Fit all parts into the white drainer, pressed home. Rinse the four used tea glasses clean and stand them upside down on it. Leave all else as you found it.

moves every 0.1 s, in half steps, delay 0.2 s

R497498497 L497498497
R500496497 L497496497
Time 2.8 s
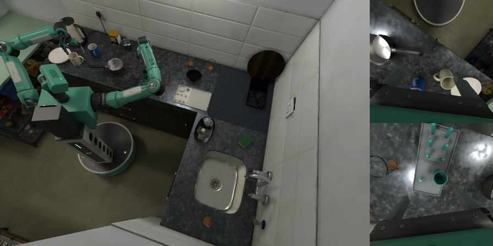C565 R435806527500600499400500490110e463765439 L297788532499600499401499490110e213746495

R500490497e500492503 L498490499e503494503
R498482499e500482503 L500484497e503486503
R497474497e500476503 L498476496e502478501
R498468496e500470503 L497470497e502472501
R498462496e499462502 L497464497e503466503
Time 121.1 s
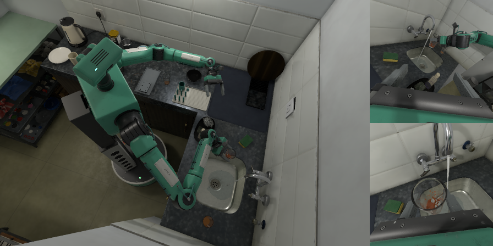C565 R584787328571557460451500413059e508749265 L562764425517535408409470472110e462746500

hold
hold
hold
hold
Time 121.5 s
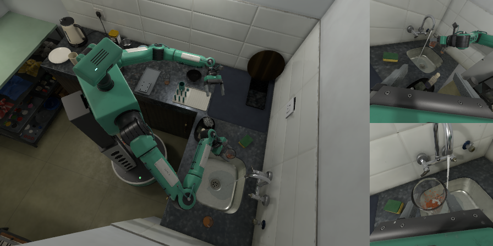C565 R584787328571557460451500413059e508749265 L562764425517535408409470472110e462746500

hold
hold
hold
hold
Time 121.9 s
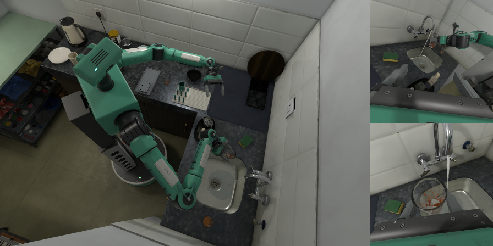C565 R584787328571557460451500413059e508749265 L562764425517535408409470472110e462746500

hold
hold
hold
hold
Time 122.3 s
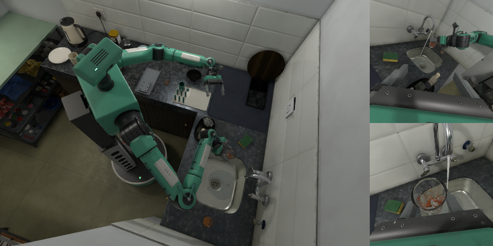C565 R584787328571557460451500413059e508749265 L562764425517535408409470472110e462746500

R501526490518506492500
R503556479535512480500
R505574470546516474500
R505578467549516473500
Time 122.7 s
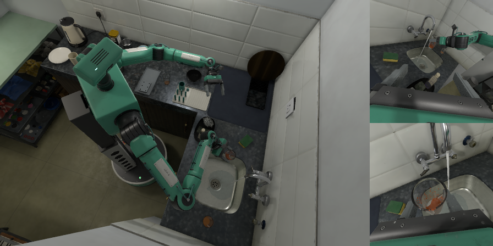C565 R584791327573558463448511415059e507748264 L562764426517535408409470472110e462746500

R505580467552518473500
R506580468552518473500
R507582467552518473500
R507578467552518473500
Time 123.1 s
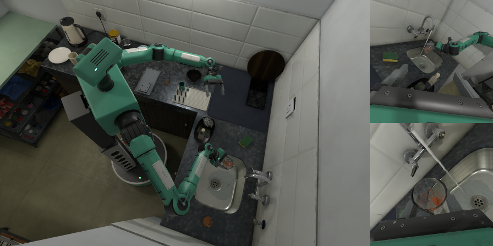C565 R586809320580554474444551435059e500747258 L562764425517535408409470471110e462746500

R505578467553518472500
R505572470553518472500
R503548479552520473500
R503520487552520473500
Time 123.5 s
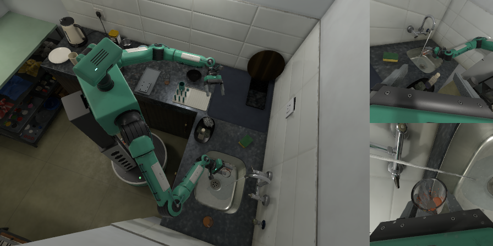C565 R588828312587546482451582469059e491756257 L562764425517535408409470471110e462746500

R502502494552520473500
R503496497552522473500 L496498502
R503494497551522475500
R503494497551520475500
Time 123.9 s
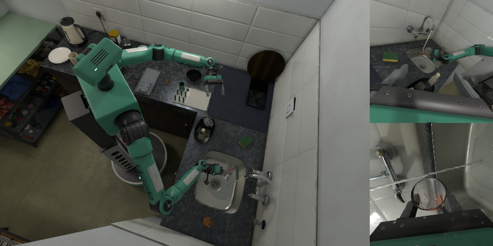C565 R589832310593534484467594511059e480770260 L562764425517535408409470472110e462746500

R501494496545518478500
R500494497533512483500
R500494500516506490500
R499498502
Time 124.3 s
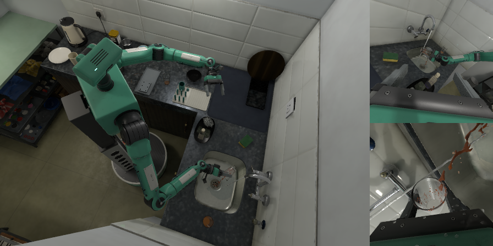C565 R591832309595524481487587547059e470782266 L562764425517535408409470472110e462746500

R496504502488496505500
R493510502474490512500
R493514502463484518500e535464477
R492520503455482522500e542458478
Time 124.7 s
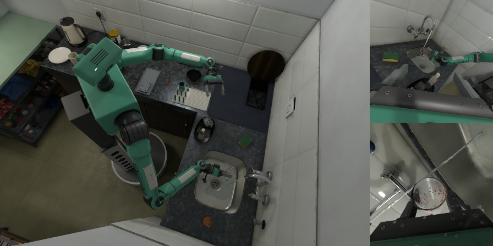C565 R591833309595524481486588545059e469784268 L562764425517535408409470472110e462746500

R492522503451480524500
R492522503449480525500
R492522503449480525500
R490522502451480524500
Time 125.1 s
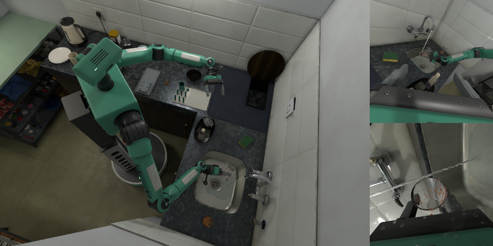C565 R589838309593534484467594510059e477776263 L562764425517535408409470471110e462746500

R492522501449480522500
R494524498449478522500
R497528492451476521500
R499530489450476518500
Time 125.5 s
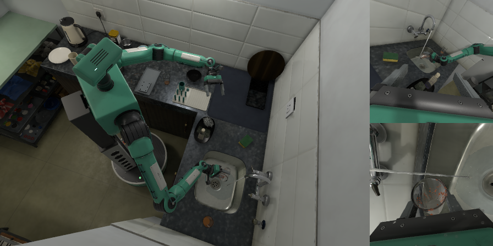C565 R588844309588545483452582468059e485769262 L562764425517535408409470471110e462746500

R500532487450474518500
R500532487450474518500
R500532487450474518500
R505532485452474517500
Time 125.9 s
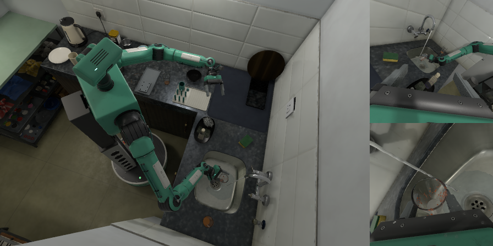C565 R588852307584550482452556432059e491767263 L562764425517535408409470471110e462746500

R525526480460478513500
R546520477471484509500
R565510476485492505500
R566504478
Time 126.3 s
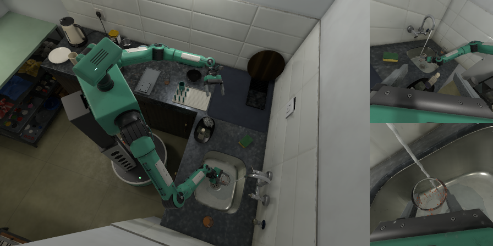C565 R593859303582553479462524411059e495767266 L562764425517535408409470471110e462746500

R540498487
R510494498500500500500
R497494500
hold
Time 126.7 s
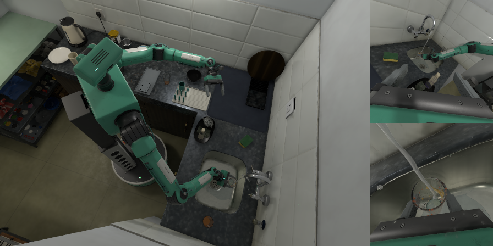C565 R604861299581554479463520409059e500770272 L562765425517535408409470472110e462746500

hold
hold
hold
hold
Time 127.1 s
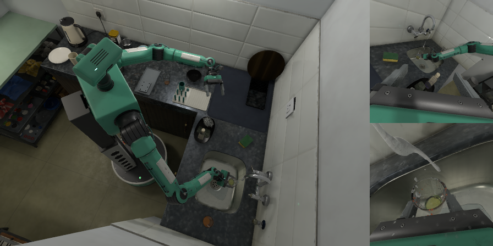C565 R604861299581554479463519409059e500770272 L562764425517535408409470471110e462746500

hold
hold
Re485520505
Re471536507
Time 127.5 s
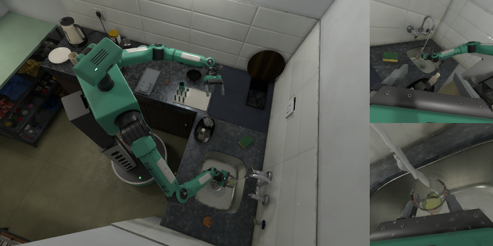C565 R604860299581554479463520409059e500770272 L562764425517535408409470472110e462746500

Re465540510
Re466542513
Re467542517
Re466544521
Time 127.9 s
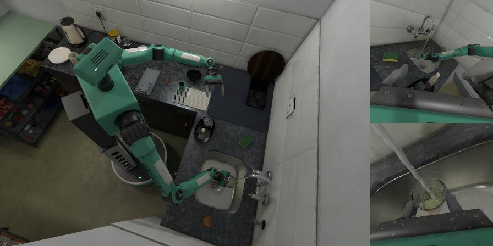C565 R604860299581554479463520409060e495775272 L562764425517535408409470472110e462746500

Re465544525
Re467544527
hold
Re495512512
